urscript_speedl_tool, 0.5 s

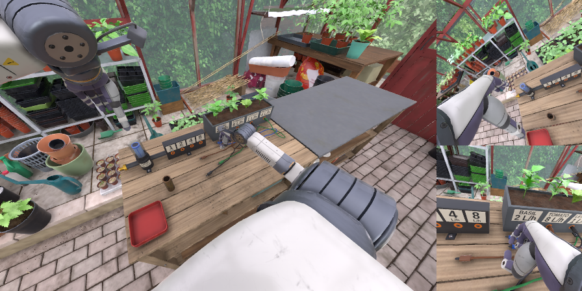R 11 592 553, -42 91 -3, -8 0 100, 7, tips 18 31 107, 18 62 108, 6 44 74, -10 40 66, -22 39 59. L -257 224 315, 0 100 0, 63 0 -77, 96, tips 15 12 123, 21 -106 124, 4 -106 125, -13 -107 122, -28 -104 102. Base. Camera 1452, 0 74 68, 100 0 0

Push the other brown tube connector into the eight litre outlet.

speedl(in_tool([0.083, -0.055, 0.077, 0.28, 0.02, -0.62]), a=5) # right
rq_move(237) # right
set_thumb([0.000, 0.000, 0.000]) # right
set_index([0.000, 0.000, 0.000]) # right
set_middle([0.000, 0.000, 0.000]) # right
set_ring([0.000, 0.000, 0.000]) # right
set_little([0.000, 0.000, 0.000]) # right
speedl(in_tool([0.000, 0.000, 0.000, 0.00, 0.00, 0.00]), a=5) # left
rq_move(0) # left
set_thumb([0.000, 0.000, 0.000]) # left
set_index([0.000, 0.000, 0.000]) # left
set_middle([0.000, 0.000, 0.000]) # left
set_ring([0.000, 0.000, 0.000]) # left
set_little([0.000, 0.000, 0.000]) # left
set_base([0.000, 0.000, 0.000])
